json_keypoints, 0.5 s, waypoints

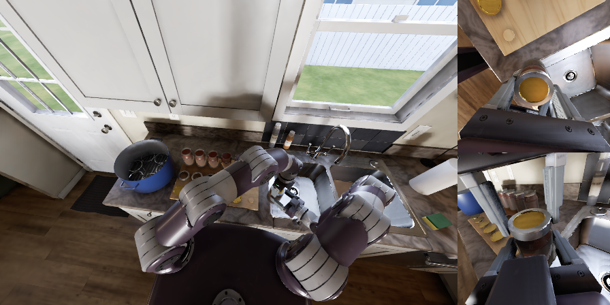R 382 -214 116, 69 68 -25, 71 -71 0, 75. L 392 -204 160, 0 0 -100, 79 -61 0, 70. Base. Camera 19 5 895, 62 8 -78, 12 -99 0
{"right": {"points": [299.9, -295.5, 145.8, 348.9, -179.9, 116.0, 415.7, -247.1, 115.9]}, "left": {"points": [391.5, -203.9, 280.1, 427.7, -231.9, 160.3, 356.1, -176.7, 159.9]}, "base": [0.0, 0.0, 0.000]}

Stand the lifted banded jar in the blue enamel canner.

{"right": {"points": [299.3, -295.4, 146.8, 351.9, -183.3, 117.6, 411.5, -243.1, 117.5]}, "left": {"points": [392.1, -204.2, 279.7, 393.1, -239.1, 159.7, 391.7, -169.3, 159.7]}, "base": [0.0, -0.1, 0.000]}
